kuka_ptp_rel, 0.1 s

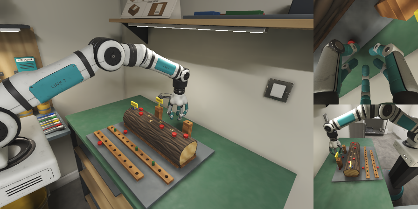R joints 2 60 53 3 64 3, 788 -11 96, 5 5 -100, 99 -12 5, 41, tips 0 -33 147, 24 -8 147, 15 21 147, -15 21 147, -25 -8 147. Torso joints 720. Base. Camera 132 -538 561, 62 66 -43, 74 -67 4

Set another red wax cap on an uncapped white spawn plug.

PTP_REL {A1 0.02, A2 -0.39, A3 0.61, A4 -0.32, A5 -0.23, A6 2.02}
GRIP(32.8)
SET_thumb({thumb_x 0.0, thumb_y -3.6, thumb_z -0.7})
SET_index({index_x -0.7, index_y 0.6, index_z -1.2})
